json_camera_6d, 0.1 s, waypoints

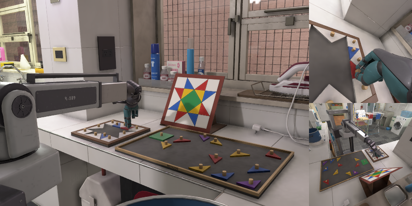R -133 111 1415, 3 98 21, -20 -20 96, 5, tips 15 37 122, 24 59 122, 6 55 123, -8 30 71, -17 31 63. Base. Camera 1307, -3 -98 -21
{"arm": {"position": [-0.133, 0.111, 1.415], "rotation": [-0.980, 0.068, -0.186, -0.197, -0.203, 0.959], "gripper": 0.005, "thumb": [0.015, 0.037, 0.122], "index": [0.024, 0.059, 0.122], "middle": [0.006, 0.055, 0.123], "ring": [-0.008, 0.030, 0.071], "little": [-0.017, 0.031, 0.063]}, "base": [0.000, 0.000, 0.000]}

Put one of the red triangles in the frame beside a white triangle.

{"arm": {"position": [-0.133, 0.111, 1.415], "rotation": [-0.980, 0.069, -0.186, -0.197, -0.203, 0.959], "gripper": 0.007, "thumb": [0.015, 0.036, 0.122], "index": [0.024, 0.060, 0.122], "middle": [0.006, 0.056, 0.123], "ring": [-0.009, 0.030, 0.071], "little": [-0.016, 0.031, 0.064]}, "base": [0.000, 0.000, 0.000]}
